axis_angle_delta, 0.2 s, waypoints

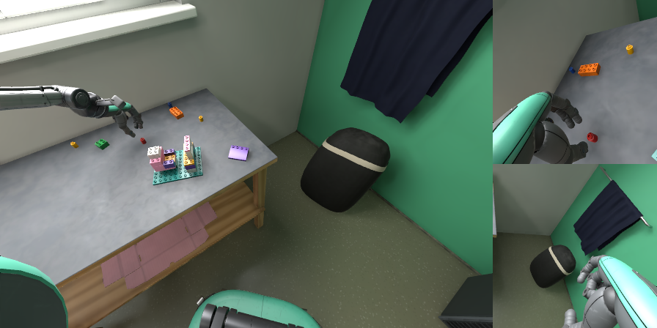R 380 -298 355, 1 0 -100, 100 0 1, 28, tips 16 17 107, 16 76 108, 7 43 74, -10 40 66, -22 40 59. L 590 529 70, -1 0 -100, -99 -13 1, 29, tips 15 -25 125, 24 -69 125, 6 -69 125, -10 -40 66, -22 -39 60. Base. Head 12 40. Camera 175 18 508, 59 16 -79, 20 -98 -5

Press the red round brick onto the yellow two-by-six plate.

right position: 0.0 0.0 0.0; gripper: 2.8; thumb: -0.1 0.0 0.0; index: 0.0 0.0 0.0; middle: 0.0 0.0 -0.1; ring: 0.0 0.0 0.0; little: 0.0 0.0 0.0
left position: 0.0 -0.1 -0.7; rotation: -0.06 -0.97 0.25 0.2; gripper: 2.9; thumb: 0.0 0.1 0.0; index: 0.0 0.0 0.0; middle: 0.0 0.0 0.0; ring: 0.0 0.0 0.0; little: 0.0 0.0 0.0
base: 0.0 0.0 0.0
